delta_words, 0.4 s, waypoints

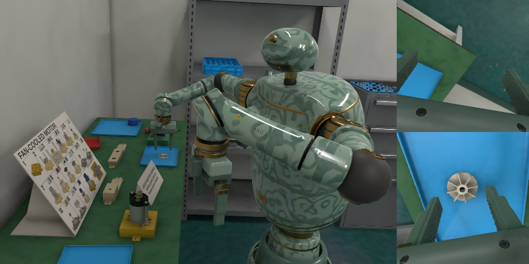R -132 620 1523, 1 100 0, -100 1 -8, 57. L 40 403 675, 0 100 0, 34 0 -94, 110. Base. Camera 672, 2 33 94, 100 -5 0

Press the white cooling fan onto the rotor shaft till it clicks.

R down 9 tipaway 0 L right 0 B500500500
